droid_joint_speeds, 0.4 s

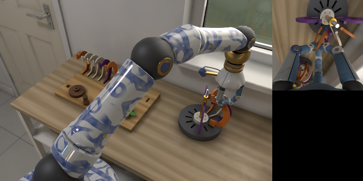R joints 18 48 -9 59 4 75 -10, 597 -235 177, -5 -2 -100, 96 -27 -4, 0, tips 0 -10 146, 4 6 144, -4 6 143. Torso joints 572. Base. Camera -86 -306 816, 62 39 -68, 52 -85 -2

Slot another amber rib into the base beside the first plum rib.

[-0.02, 0.01, 0.00, 0.04, 0.00, -0.05, 0.04, 0.90, 0.000, 0.000, 0.000, 0.000, 0.000, 0.000, 0.000, 0.000, 0.000, 0.000, 0.000, 0.000, 0.000]
